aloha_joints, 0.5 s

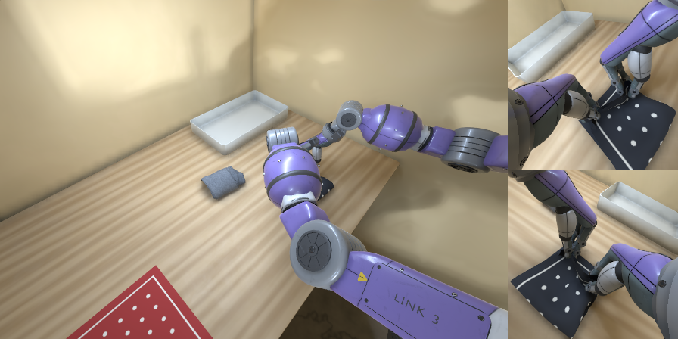R joints 78 17 -48 62 53 -70 15, 608 -59 32, -31 15 -94, 91 33 -25, 0, tips 16 36 125, 23 50 126, 4 49 127, -13 47 122. L joints 81 10 -50 53 52 -68 15, 623 22 33, -31 -15 -94, -91 33 25, 0, tips 16 -42 126, 24 -52 126, 4 -49 127, -13 -47 122. Torso joints 441. Base. Camera 280 409 596, 56 -41 -72, -57 -82 2
[1.417, 0.175, -0.870, 0.923, 0.911, -1.179, 0.254, 0.00, 0.016, -0.042, 0.126, 0.024, -0.052, 0.126, 0.004, -0.049, 0.127, -0.013, -0.047, 0.122, 1.354, 0.290, -0.840, 1.077, 0.927, -1.219, 0.257, 0.00, 0.016, 0.036, 0.125, 0.023, 0.050, 0.126, 0.004, 0.049, 0.127, -0.013, 0.047, 0.122, 0.441, 0.000, 0.000, 0.000]

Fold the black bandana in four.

[1.431, 0.152, -0.873, 0.866, 0.910, -1.172, 0.234, 0.16, 0.015, -0.029, 0.125, 0.022, -0.064, 0.126, 0.004, -0.065, 0.126, -0.013, -0.064, 0.122, 1.364, 0.274, -0.841, 1.030, 0.931, -1.212, 0.236, 0.18, 0.015, 0.028, 0.124, 0.021, 0.064, 0.126, 0.004, 0.064, 0.126, -0.014, 0.069, 0.124, 0.441, 0.000, 0.000, 0.000]
